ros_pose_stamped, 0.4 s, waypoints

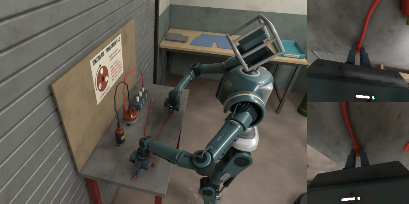R 436 -147 17, 10 -33 -94, 98 -12 14, 14. L 518 428 17, 20 27 -94, -96 23 -14, 14. Base. Camera 274 1080 1012, 19 -78 -60, -97 -25 2
right_pose: {position: {x: 0.4356, y: -0.1466, z: 0.0168}, orientation: {x: 0.745, y: 0.644, z: -0.072, w: 0.159}}
right_gripper: {position: 0.0144}
left_pose: {position: {x: 0.5175, y: 0.4277, z: 0.0168}, orientation: {x: -0.619, y: 0.766, z: 0.043, w: 0.168}}
left_gripper: {position: 0.0144}
base: {forward: 0.0000, left: 0.0000, turn_left: 0.000}

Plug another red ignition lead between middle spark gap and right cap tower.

right_pose: {position: {x: 0.4648, y: -0.1617, z: 0.1278}, orientation: {x: 0.803, y: 0.583, z: 0.103, w: 0.066}}
right_gripper: {position: 0.0003}
left_pose: {position: {x: 0.5249, y: 0.3558, z: 0.1290}, orientation: {x: -0.714, y: 0.684, z: -0.129, w: 0.074}}
left_gripper: {position: 0.0002}
base: {forward: -0.0001, left: 0.0000, turn_left: 0.000}
